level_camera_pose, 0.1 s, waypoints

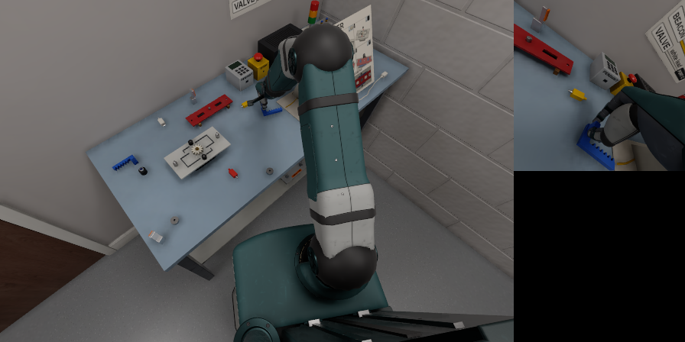R 25 716 707, 5 100 5, -26 -4 97, 1, tips 15 33 124, 16 56 126, 7 44 67. Base. Camera 751, 0 87 49, 100 0 0
R506679427505600505474496597001t500500500i500500500m500500500 B500500500

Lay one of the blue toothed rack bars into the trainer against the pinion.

R502672423505600506475496597000t502517495i503483493m500501497
